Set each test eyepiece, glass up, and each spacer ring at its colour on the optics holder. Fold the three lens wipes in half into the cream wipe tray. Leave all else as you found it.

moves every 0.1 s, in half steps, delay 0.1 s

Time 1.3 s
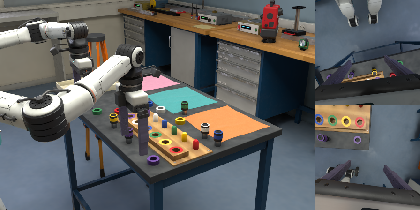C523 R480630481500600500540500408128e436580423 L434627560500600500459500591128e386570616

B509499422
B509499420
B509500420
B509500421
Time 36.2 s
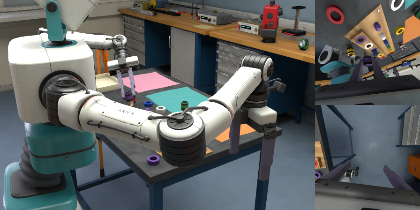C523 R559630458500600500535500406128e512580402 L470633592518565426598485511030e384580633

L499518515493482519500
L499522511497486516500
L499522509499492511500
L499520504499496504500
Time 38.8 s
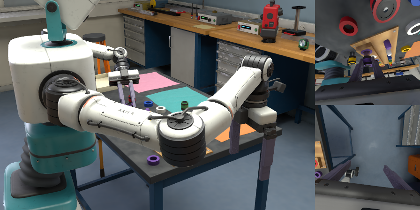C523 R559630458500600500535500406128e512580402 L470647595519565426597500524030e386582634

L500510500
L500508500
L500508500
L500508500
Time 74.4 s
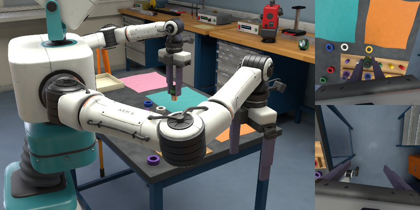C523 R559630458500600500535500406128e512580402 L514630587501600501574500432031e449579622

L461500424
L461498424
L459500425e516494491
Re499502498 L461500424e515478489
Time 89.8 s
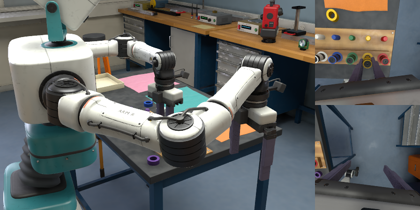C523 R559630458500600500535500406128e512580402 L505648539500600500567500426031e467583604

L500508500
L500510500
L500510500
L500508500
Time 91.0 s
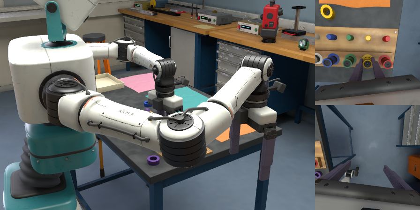C523 R559630458500600500535500406128e512580402 L506654539500600500567500426031e467587604

L500508500
L500500500
hold
hold
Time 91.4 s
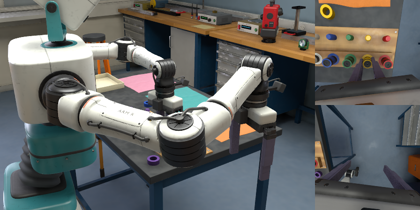C523 R559630458500600500535500406128e512580402 L506654539500600500567500426031e467587604

hold
hold
hold
L500500500500500500515
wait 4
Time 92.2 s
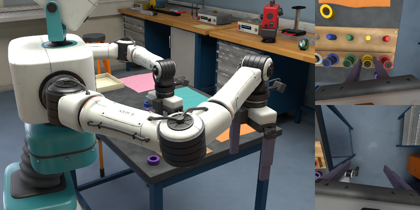C523 R559630458500600500535500406128e512580402 L506654539500600500567500426046e467587604

hold
L500490500
L500478500
L500464500
L500452500500500500504
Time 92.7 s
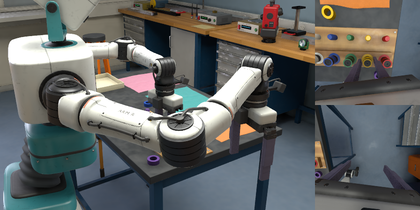C523 R559630458500600500535500406128e512580402 L506652539500600500567500426046e467586604

L498440494500502500500
L493438485500504500511
L483454466500506500500
L475474447500506500508
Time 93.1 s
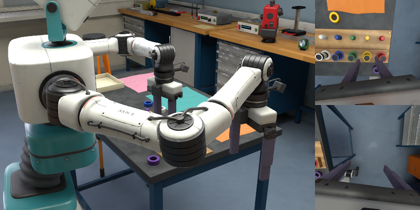C523 R559630458500600500535500406128e512580402 L505639537501600500566500425057e469579602

L472488438500506500500
L469498436501506502500
L470512438501506502500
L474524445498506501500
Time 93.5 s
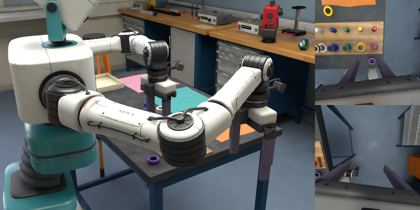C523 R559630458500600500535500406128e512580402 L499636525500600500563500422065e473578595

L482538464
L493544483
L496538495
L499526498
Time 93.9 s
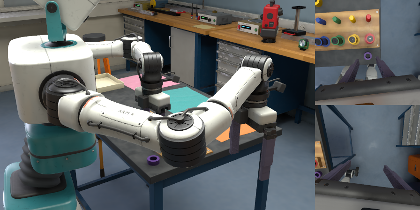C523 R559630458500600500535500406128e512580402 L495645516500600500561500420065e476583589

L500514500
hold
hold
L500500500
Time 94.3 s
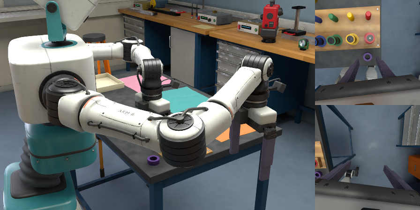C523 R559630458500600500535500406128e512580402 L495647516500600500560500420065e476584589

L500502500
L500508500
L500518500
L500530500
L501540502
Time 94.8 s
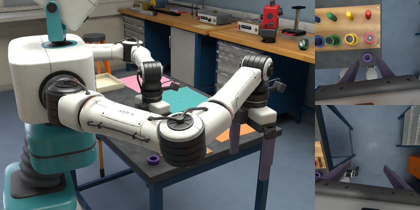C523 R559630458500600500535500406128e512580402 L495651516500600500560500420065e475586589

L500544500
L500544500
L500534500
L500522500
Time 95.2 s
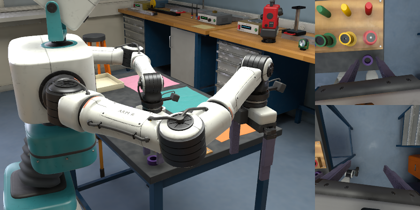C523 R559630458500600500535500406128e512580402 L495660516500600500560500420065e475590589

L500510500
L500504500
hold
hold
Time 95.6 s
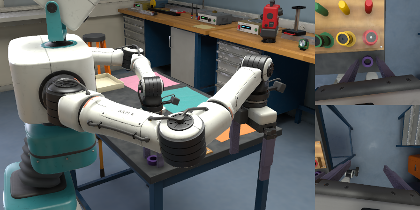C523 R559630458500600500535500406128e512580402 L495662516500600499560500420065e475591589

L500500500500500500494
hold
hold
L500500500500500500494
hold
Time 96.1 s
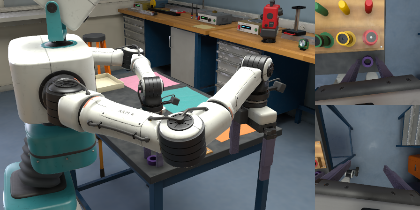C523 R559630458500600500535500406128e512580402 L495662516500600499561500420052e475591589

L500500500500500500494
hold
L500500500500500500494
hold
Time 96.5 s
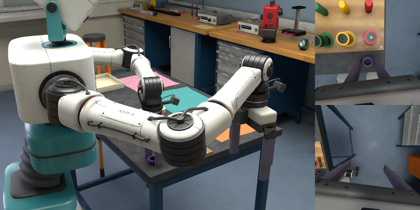C523 R559630458500600500535500406128e512580402 L495662516500600499561500420041e475591589

L500500500500500500494
hold
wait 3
L500488500
L500474500
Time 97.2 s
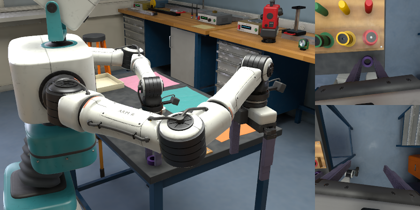C523 R559630458500600500535500406128e512580402 L495662516500600500561500420041e475591589

L500460500
L500446500
L500432500
L499424503
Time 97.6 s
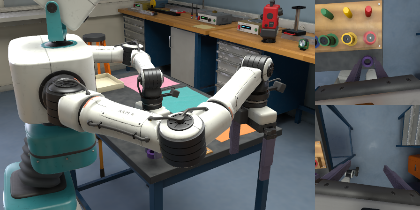C523 R559630458500600500535500406128e512580402 L495653516500600499561499420041e475587589

L499424515
L499434530
L498458551
L495482571
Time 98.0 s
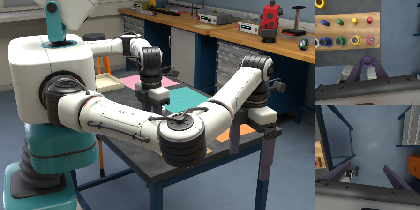C523 R559630458500600500535500406128e512580402 L495636521500600499560499420041e473578595

L494494580
L494500580
L494500580
L495500582
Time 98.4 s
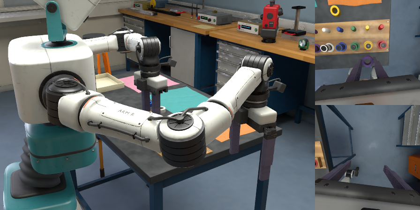C523 R559630458500600500535500406128e512580402 L493635538500600499561499420041e463578609

L495500582
L494500580
L494500580
L494500580
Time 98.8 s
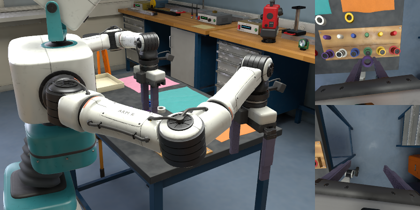C523 R559630458500600500535500406128e512580402 L492635556500600499560499420041e450579621

L494500580
L494500580
L495500582
L495500582
